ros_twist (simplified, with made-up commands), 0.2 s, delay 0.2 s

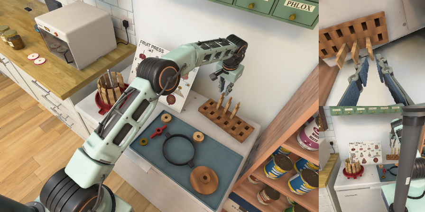R 748 -186 163, 24 -7 -97, 28 96 0, 21. Base. Camera 27 -236 815, 55 32 -77, 51 -86 1

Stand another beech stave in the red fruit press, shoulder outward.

twist: {linear: {x: -0.001, y: 0.002, z: -0.049}, angular: {x: 0.00, y: 0.00, z: 0.00}}
gripper: {position: 0.020}
cmd_vel: {linear: {x: 0.000, y: 0.000}, angular: {z: 0.00}}
